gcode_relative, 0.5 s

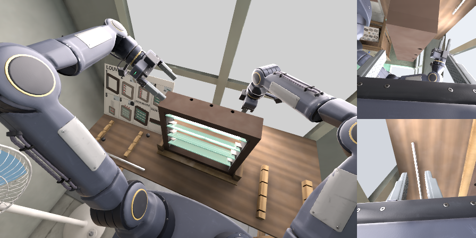R 617 -58 201, 19 6 -98, -98 2 -19, 30. L 425 233 393, 4 -77 -64, 99 10 -5, 110. Base. Camera 43 30 750, 57 24 -78, 39 -92 0

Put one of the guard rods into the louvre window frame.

T1 G91 G1 X37.4 Y-9.9 Z-102.0 A-2.3 B7.8 C2.1 S30.1
T2 G91 G1 X27.1 Y12.2 Z-19.3 A-2.6 B13.3 C14.3 S109.8
